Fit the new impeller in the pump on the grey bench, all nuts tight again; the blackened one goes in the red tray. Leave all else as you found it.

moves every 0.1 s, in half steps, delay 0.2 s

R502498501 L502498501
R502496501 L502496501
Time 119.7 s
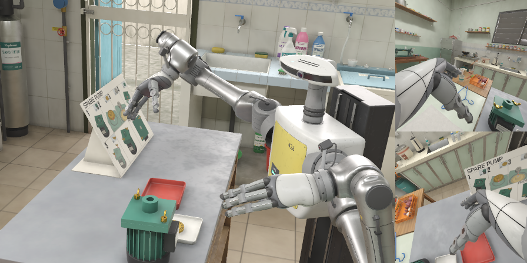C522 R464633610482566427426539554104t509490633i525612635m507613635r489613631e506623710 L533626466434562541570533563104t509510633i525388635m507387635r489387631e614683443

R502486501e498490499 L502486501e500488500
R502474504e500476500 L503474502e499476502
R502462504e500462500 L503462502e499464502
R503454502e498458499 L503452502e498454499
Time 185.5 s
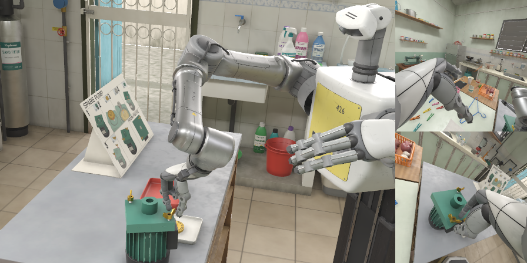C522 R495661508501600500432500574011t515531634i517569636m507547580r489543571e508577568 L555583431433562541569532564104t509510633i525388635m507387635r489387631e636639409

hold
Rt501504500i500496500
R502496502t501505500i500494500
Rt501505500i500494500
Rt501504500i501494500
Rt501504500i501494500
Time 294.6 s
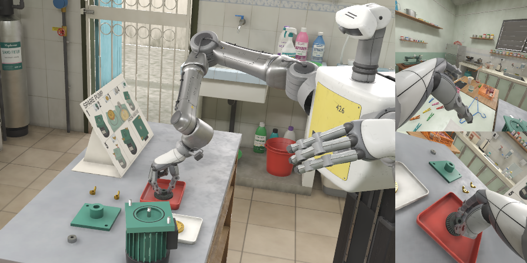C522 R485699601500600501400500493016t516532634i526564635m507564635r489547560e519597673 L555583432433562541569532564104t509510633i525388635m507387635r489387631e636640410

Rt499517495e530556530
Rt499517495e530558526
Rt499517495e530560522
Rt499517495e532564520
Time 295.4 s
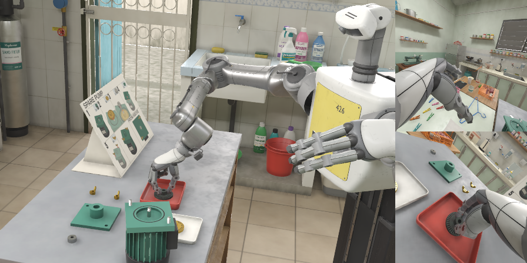C522 R485699601500600500400500493016t516532634i526564635m507564635r489547560e532621684 L555583432433562541569532564104t509510633i525388635m507387635r489387631e636640409

R502500502500498500500t500502500i500499500m500499500
R502500500500496500500t500499500i500501500m500501500
R502498500
R502490500t500500499i500501500m500501500
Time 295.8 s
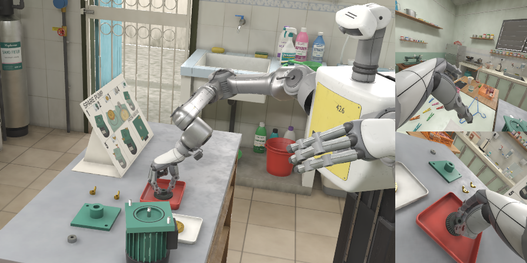C522 R485699601500600500400500493017t515532634i526565635m507565636r489547560e536628685 L555583432433562541569532564104t509510633i525388635m507387635r489387631e636640409

R502474500t500499500i500501500m500501500
R504458492498498506500t499496500i500504500m500504500
R512448470496494516500t499493500i500509500m500510499r500498504
R520450444494490526500t499493500i500510500m500510500r500497507
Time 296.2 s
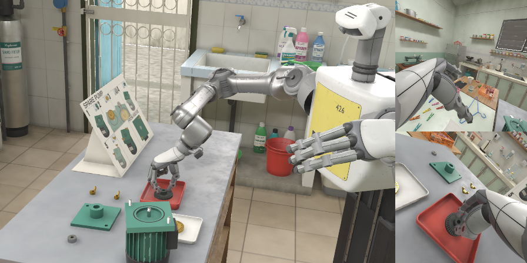C522 R485695601500600500400500492021t515530634i526566636m507567636r489547560e535625686 L554583432433562541569532564104t509510633i525388635m507387635r489387631e636640410

R526464416490486540500t499497500r500497507e488556472
R528478404490482542500t500500501m500502500r500499506e490584458
R526486406496480526500t500501500r500500504e452532442
R522490410502480508500e402448424
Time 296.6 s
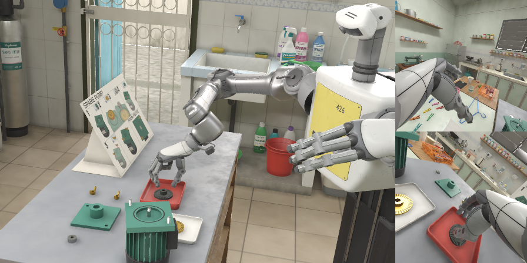C522 R488687587478597494404477484038t514523634i526577636m507577636r489543568e533635681 L555583432433562540569532564104t509510633i525388635m507387635r489387631e636640409

R516494410508480488500e388418404
R514496404514480468500r500500501e404438394
R514494408516484460500e426466400
R514492422512486462500
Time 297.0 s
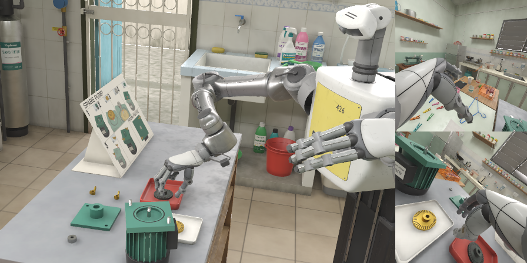C522 R492685570475596492408473471037t514524634i526577636m507577635r489544571e518627668 L555583432433562540569533564104t509510633i525388635m507387635r489387631e636639409

R510494452506492474500
hold
R502498500
hold
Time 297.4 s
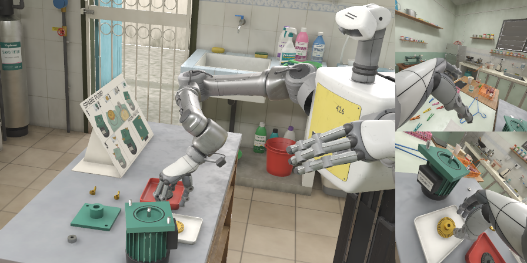C522 R495685554500600500408500461037t514524634i526577636m507577635r489544571e506622650 L555583431433562541569532564104t509510633i525388635m507387635r489387631e636639409

hold
R502516500
R502538500
R502552500500498500500
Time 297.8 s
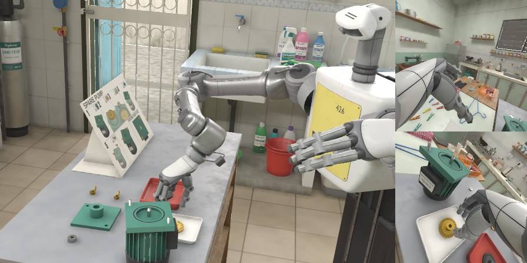C522 R495685554500600500408500461037t514524634i526577636m507577635r489544571e507623650 L555583431433562540569533564104t509510633i525388635m507387635r489387631e636640409

R502552502
R502542502
R502532502
R502518502
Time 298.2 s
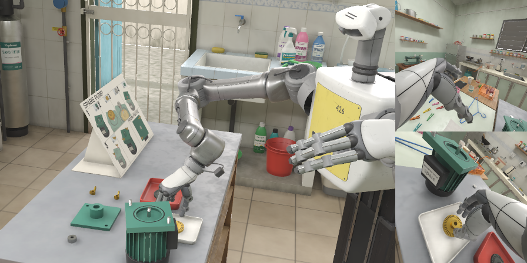C522 R495695554500600500408500461037t514524634i526577636m507577635r489544571e508629650 L555583431433562541569532564104t509510633i525388635m507387635r489387631e636640409

hold
hold
R502500502i499499500m500499500
Rt501504500i499495500m500496500
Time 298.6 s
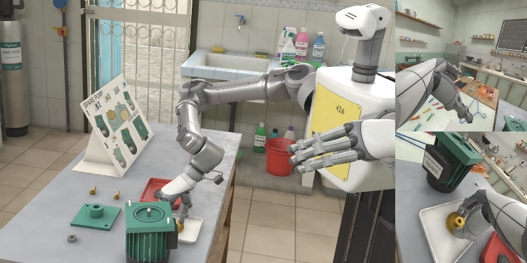C522 R495699553500600500408500460037t514524634i526577636m507577635r489544571e508630650 L555583431433562541569532564104t509510633i525388635m507387635r489387631e636640409

Rt501505500m500495500
Ri500494500m500495500
Rt501504500i500494500m500495500
Ri500494500m500495500
Rt501504500i500494500m500495500
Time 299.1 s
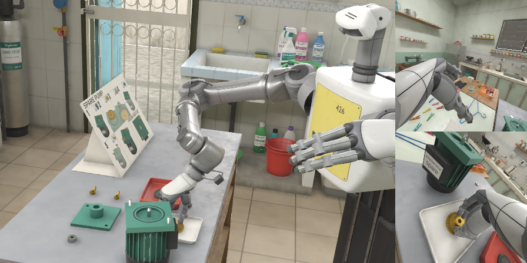C522 R495699553500600500408500461027t515529634i525572636m507571635r489544571e508630650 L555583431433562541569532564104t509510633i525388635m507387635r489387631e636640409

Ri500494500m500495500
Rt500499500i500493500m500495500
Rt500504499i500497499m500498499
Rt501512497i499495498m500496498r500500497
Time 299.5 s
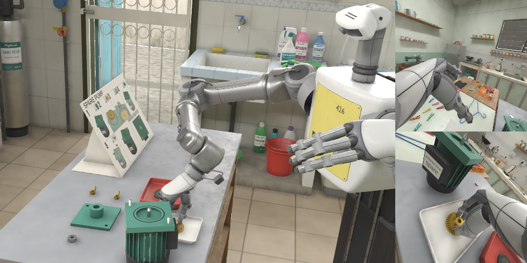C522 R495699553500600500408500461019t515531634i526566636m507566636r489544571e508630650 L555583431433562541569532564104t509510633i525388635m507387635r489387631e636640409

Rt502519495i499494497m499495497
Rt502519495i498493497m499494497r500500497
R502488502t502518495i498491497m499492497r500500497
R502470502t502517495m500492497r500500497
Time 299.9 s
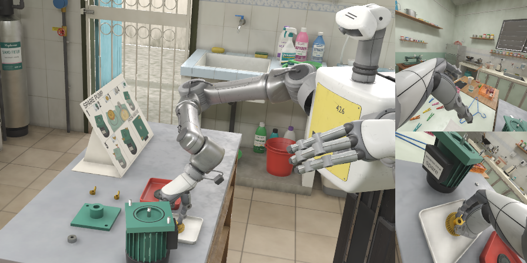C522 R496699553500600500408500460017t516532634i526565636m507565635r489544569e508630650 L555583431433562541569532564104t509510633i525388635m507387635r489387631e636640409

R500448498498500504500t501517495r500500497
R498426490494500512500t501517495r500501497
R496412484488500520500t501517495r500501497
R496404480482498526500t501517495r500501497
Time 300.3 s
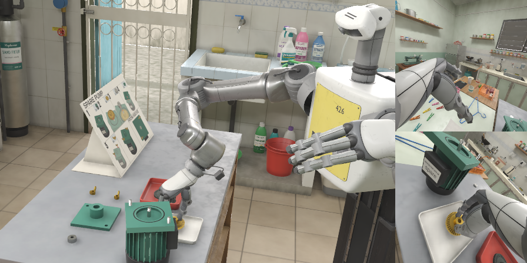C522 R495692553498600499408498460016t516533634i526565636m507565635r489544565e507625650 L555583431433562541569532564104t509510633i525388635m507387635r489387631e636640409

R494402476484498524500t501517495
R490402472488498518500t501517495r500501498
R484406460494498510500t501517495
R480416448498498504500t501517495r500502499
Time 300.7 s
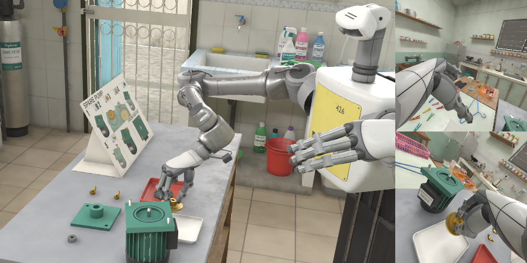C522 R493672548482598488410478461016t516533634i526565636m507565635r489545561e505618649 L555583432433562541569533564104t509510633i525388635m507387635r489387631e636640409

R472432432504498496500t501517495e472472428
R464454418510498486500t501517495
R460474412514496478500t501517495
R462488414516498476500t501517495
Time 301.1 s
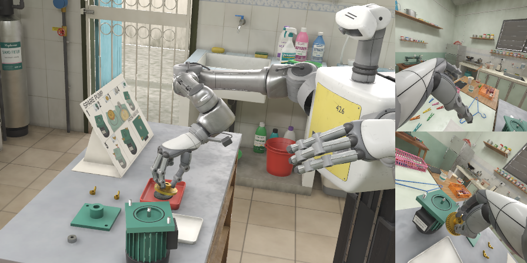C522 R488656535482598488411479460016t516533634i526565636m507565635r489547560e499611634 L555583431433562540569533564104t509510633i525388635m507387635r489387631e636640409

R468494430512498480500t501517495
R478496448508498486500t501517495
R488498472t501517495
R496498492500500498500t501517495
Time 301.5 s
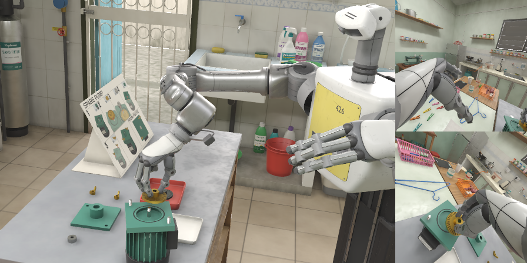C522 R481654518498600499410498457016t516533634i526565636m507565635r489547560e496608616 L554583431433562541569532564104t509510633i525388635m507387635r489387631e636639409

Rt501517495
Rt501517495
Rt500517495
R500512502t500517495
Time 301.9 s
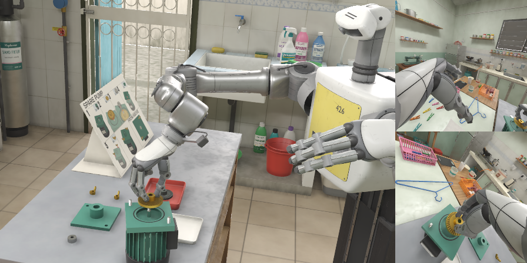C522 R480654515500600500410500456016t516533634i526565636m507565635r489547560e496608614 L555583432433562540569533564104t509510633i525388635m507387635r489387631e636639409

R498534502t500517495
R498544504t500517495
R500538504t500517495
R502528504t500517495
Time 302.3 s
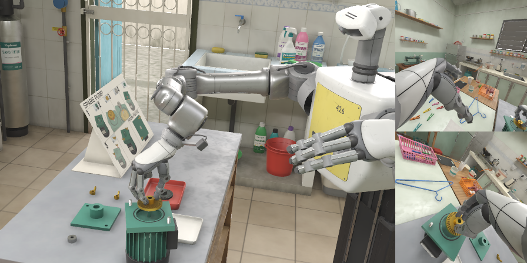C522 R480659515500600500410500456016t516533634i526565636m507565635r489547560e496611615 L555583431433562541569532564104t509510633i525388635m507387635r489387631e636639409

R502520502t500517495
R502510502t500517495
Rt500517495
Rt500517495
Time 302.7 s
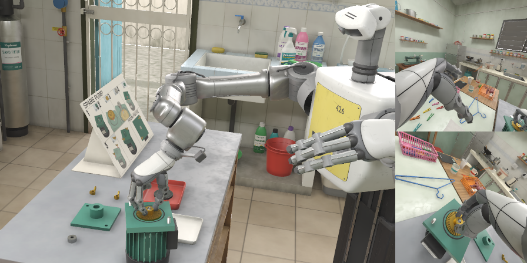C522 R479665515500600500410500457016t516533634i526565636m507565635r489547560e497614615 L555583431433562541569532564104t509510633i525388635m507387635r489387631e636639409

Rt500517495
R502500504t500516495i499492497m500493497
R502500504500498500500t500507498i499496499m500497499
R502500502500496500500t500499500i499500500m499500500
R500498502i500501500m500501500
Rt500499500
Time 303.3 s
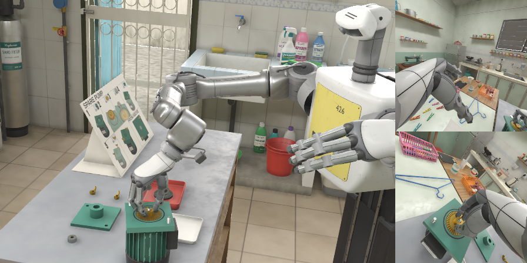C522 R479665515500600500410500456017t516532634i526566636m507565636r489547560e497614615 L555583431433562541569532564104t509510633i525388635m507387635r489387631e636639409

R502486504i500501500m500501500
R502468504t500499500i500502500m500502500e498488500
R490458520496502506500t499495500i500507500m500506500r500499502e500488518
R474462546492506516500t499492500i500510500m500510500r500498505
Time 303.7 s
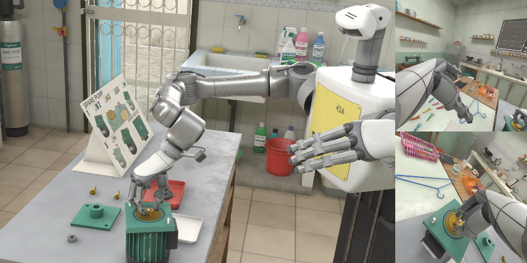C522 R479662515500600500411500455021t515531634i526568636m506567636r489547560e497612615 L555583431433562541569532564104t509510633i525388635m507387635r489387631e636639409

R456480568484512528500t499494500r500499506
R444500578476518536500t500498500r500499506
R434524566474520534500r500499505
R424542546478522526500r500498504
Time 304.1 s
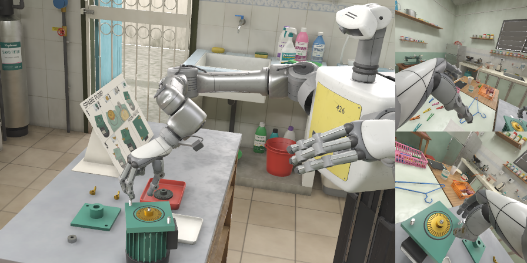C522 R470658527482598490409479464037t514524634i526577636m506577636r489545567e498612630 L555583432433562541569533564104t509510633i525388635m507387635r489387631e636639409

R416554526484524514500
R414560512488524502500
R412562506496524490500r500500501e500542464
R412562504502524482500
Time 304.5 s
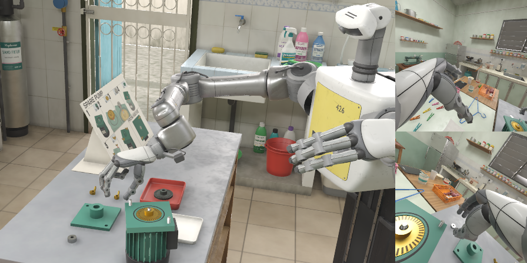C522 R452668533469593482408466482037t514524634i526578636m506577636r489543571e501621634 L555583431433562541569532564104t509510633i525388635m507387635r489387631e636640410

R410560500510522470500
R410558498518520462500
R422550498518516464500
R440540498514512474500
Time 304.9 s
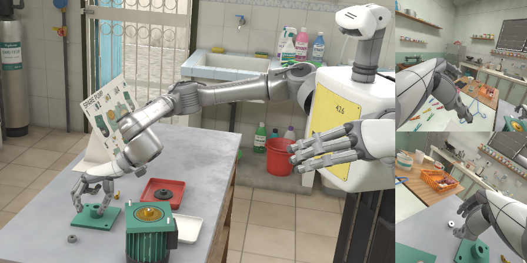C522 R433681533487599493401487496037t514524634i526578636m506577636r489543571e499624619 L555583432433562540569533564104t509510633i525388635m507387635r489387631e636639409

R464524502508508486500
R488508502
hold
hold
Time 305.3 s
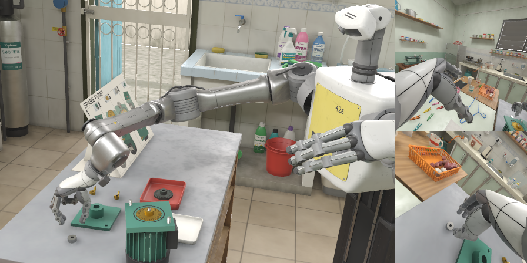C522 R425688533500600500400500501037t514524634i526578636m506577636r489543571e499623607 L555583431433562541569532564104t509510633i525388635m507387635r489387631e636639409

R502498502500500500500
hold
R500504500
R500526500
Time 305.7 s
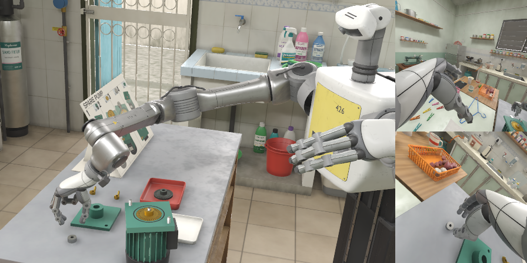C522 R425688533500600500400500501037t514524634i526578636m506577636r489543571e499623606 L555583431433562541569532564104t509510633i525388635m507387635r489387631e636639409

R500546500
R500552500
R502546500
R502536502
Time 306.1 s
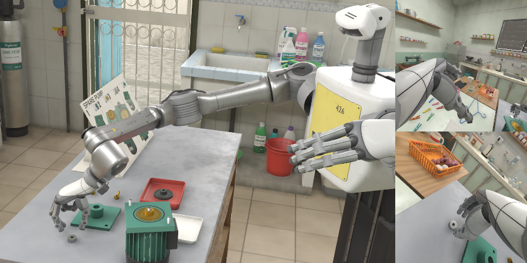C522 R425694533500600500400500501037t514524634i526578636m506577636r489543571e499626605 L555583431433562540569532564104t509510633i525388635m507387635r489387631e636639409

R502526502
hold
hold
R502500504
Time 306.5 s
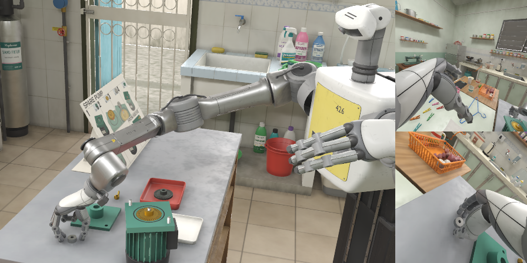C522 R425702533500600500400500501037t514524634i526577636m506577636r489543571e501630602 L555583431433562541569532564104t509510633i525388635m507387635r489387631e636639409

hold
Rt500503500i500496500m500497500
Rt501505500i500494500m500494500
R504500504t501505500i500493500
Rt501505500i500493500m500494500
Rt501504500i500493499m500494500
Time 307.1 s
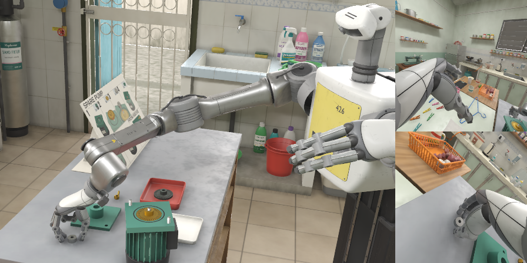C522 R425702533500600500400500501030t515528634i526574636m506573636r489543571e501630602 L555583431433562541569532564104t509510633i525388635m507387635r489387631e636639409

Rt501504500i500492499m500494500
R502500502t500501500i500493499m500497499
Rt500504499i499498499
Rt501511497i498496498m500495497r500500497
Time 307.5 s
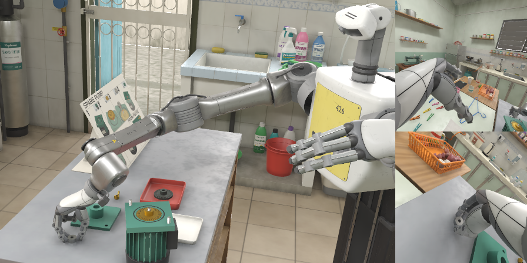C522 R425702533500600500400500501020t515531634i526567636m506567636r489543571e501630602 L555583431433562541569532564104t509510633i525388635m507387635r489387631e636639409

Rt502517495i498493498m500493497
R502494502t502517495i499492498m500493497r500500497
R502480502t501517495m500492497r500500497
R506460500498498502500t501513497i499492498m500494498r500500497e496492510
